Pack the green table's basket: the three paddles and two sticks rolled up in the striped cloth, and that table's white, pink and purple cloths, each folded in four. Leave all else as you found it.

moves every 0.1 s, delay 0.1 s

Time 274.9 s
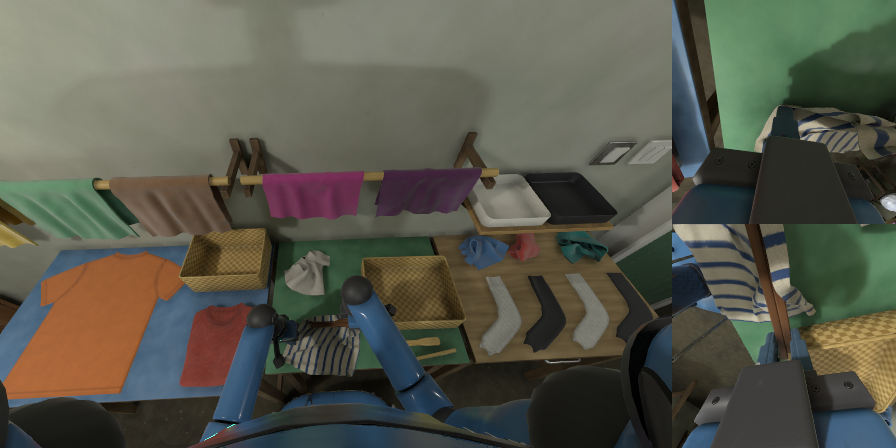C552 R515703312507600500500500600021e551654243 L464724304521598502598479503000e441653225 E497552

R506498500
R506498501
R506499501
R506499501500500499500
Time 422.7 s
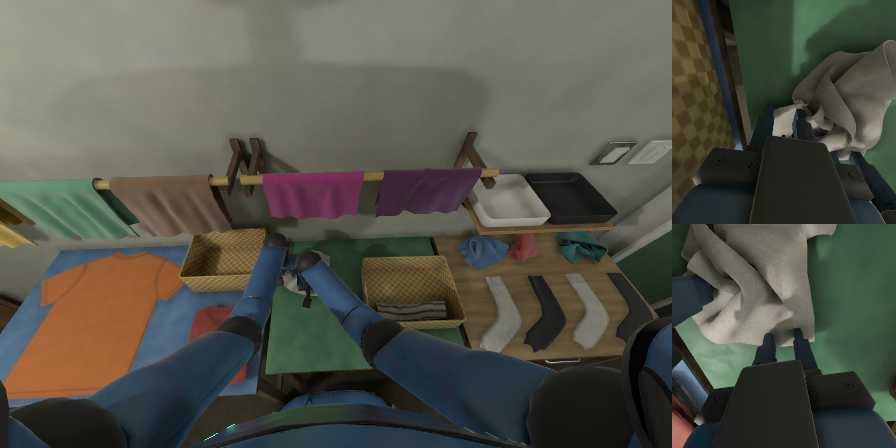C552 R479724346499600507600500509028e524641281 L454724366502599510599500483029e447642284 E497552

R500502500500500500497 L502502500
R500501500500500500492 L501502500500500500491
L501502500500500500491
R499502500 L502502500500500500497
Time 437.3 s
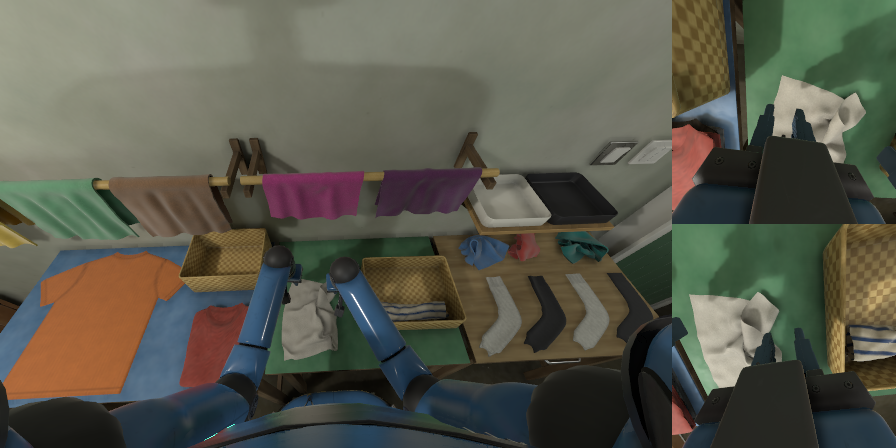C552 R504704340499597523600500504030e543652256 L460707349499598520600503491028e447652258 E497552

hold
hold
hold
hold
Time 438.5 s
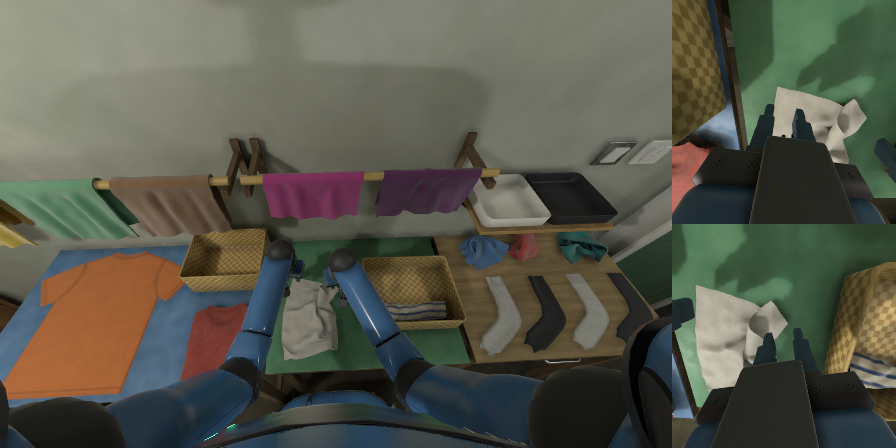C552 R501706346495598520596500527027e540651263 L461710354501599517599501486028e448650265 E497552

R492507509498484500500 L501505504497503500497
R493508509498485499500 L501506505498502499500
R492509509498485499500 L501508504498502500500
R492513507497485498500 L501511504498502500500
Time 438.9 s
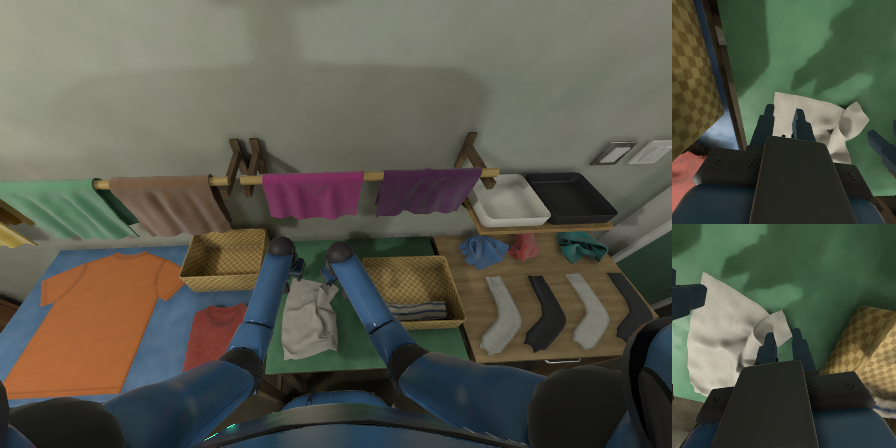C552 R497710351491599514585500552024e537649270 L462713356502599513598500481028e448648269 E497552

R493517506497486497500 L501513504498501500500
R494517506497488497500 L500513504498501500500
R495515504497490497500 L500512502498501501500
R497509502 L500507501
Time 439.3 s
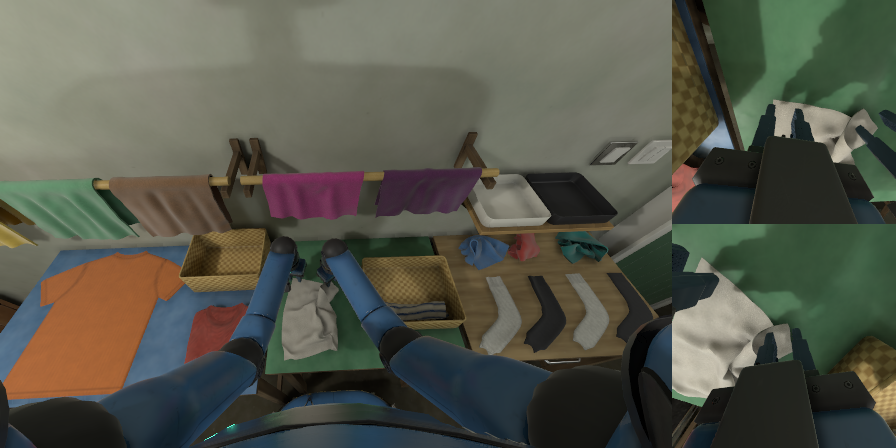C552 R494718354493599507573500568024e533645278 L462719358502600509598500479025e449646274 E497552

R499502500500498500500
hold
hold
R500500500
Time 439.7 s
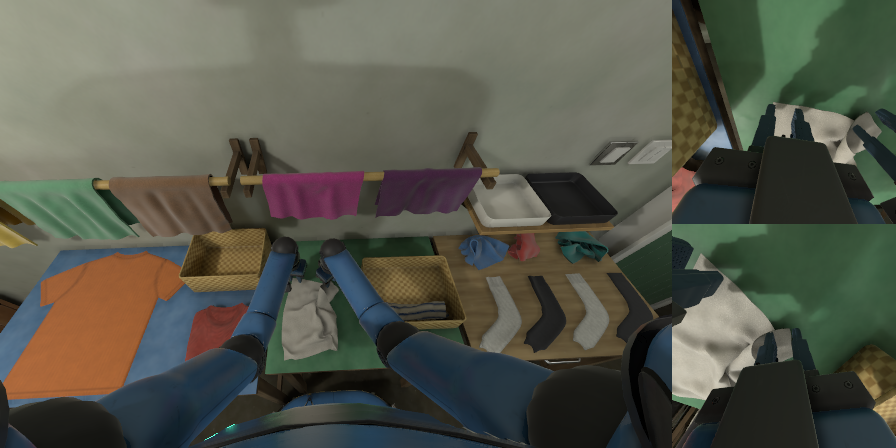C552 R493719354494600506570500571024e532643280 L462720358501600509598500479025e449646275 E497552

R500503500 L500502500
R500505500499501499500 L500504500499500500500
R500505500 L501504500
R499505500 L501504500
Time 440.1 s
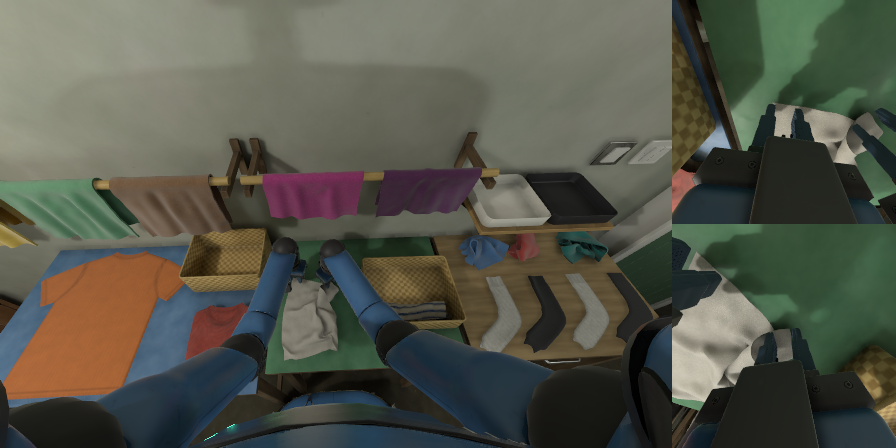C552 R493721354494600506571500570024e532643281 L462721358501600508598500479025e449646276 E497552

R500505499 L500504499499500499500
R500504499 L500504500
R500504500499500499500 L500503500
hold
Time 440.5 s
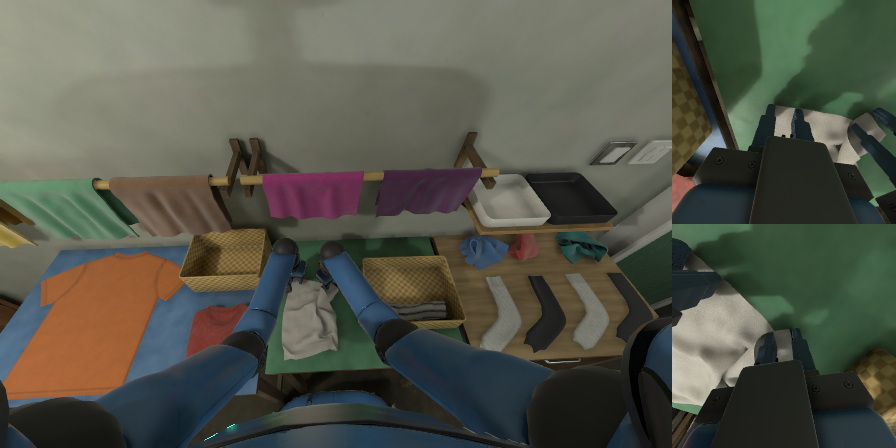C552 R493723354495600505571500570024e531643282 L462723358502600507598499479025e449645277 E497552

hold
hold
R500499499
hold
R500501499 L500501500
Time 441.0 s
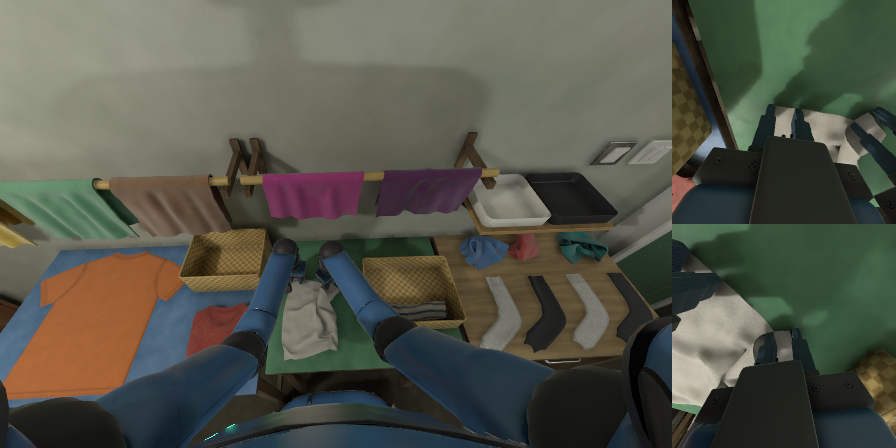C552 R493723354495600505571500570024e531642283 L462723358502600507598499479025e449645277 E497552

L500502500
R500501500 L500502500
L500502500
R500501500 L501502500
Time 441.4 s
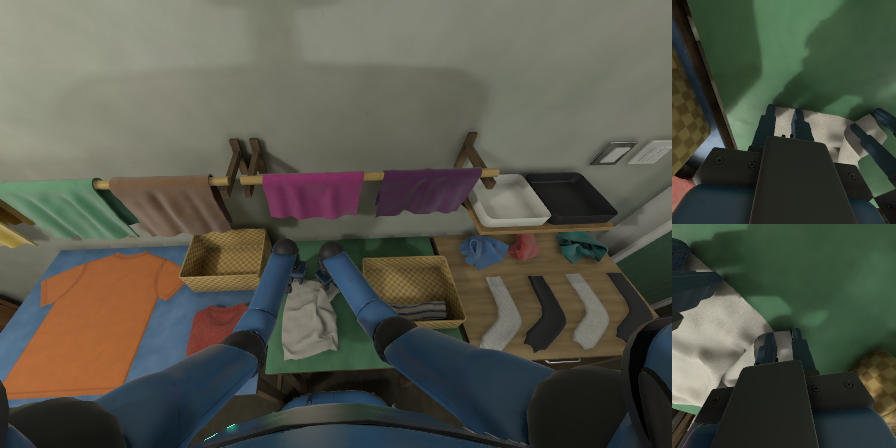C552 R493724354495600505571500570024e531642283 L462724358502600507598499479025e449645277 E497552

R500501500500500500496 L501502500500500500496
L500503500
R499501500 L501503500
L501502500
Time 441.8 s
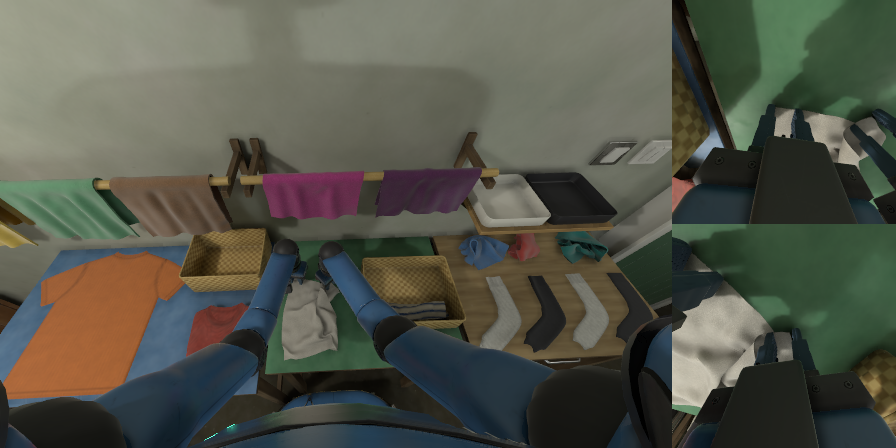C552 R493724354495600505571500570024e530642283 L462724358502600507598499479025e449645278 E497552

L500502499500500500496
R500502500500500500496 L501502499
L501503499
R500501500
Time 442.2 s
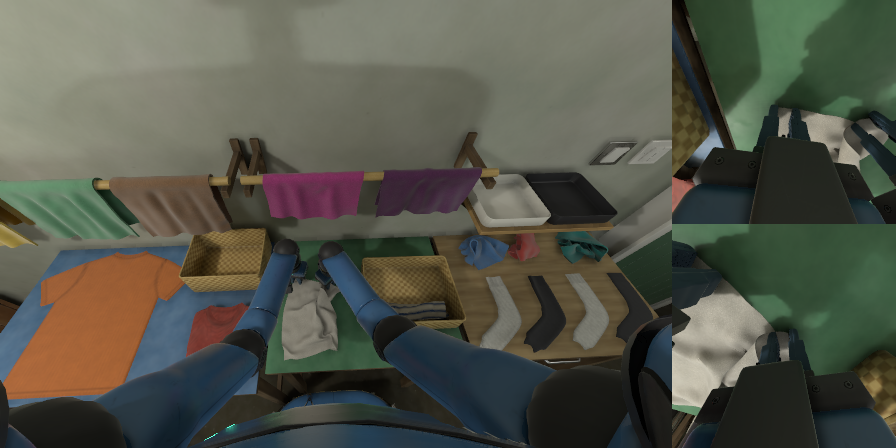C552 R493724354495600504571500570017e530642283 L463724358502600507598500479018e449645278 E497552

R500501500500500500496 L501503499500500500496
hold
R500502500500500500496 L501502499500500500495
R500501499 L501503499
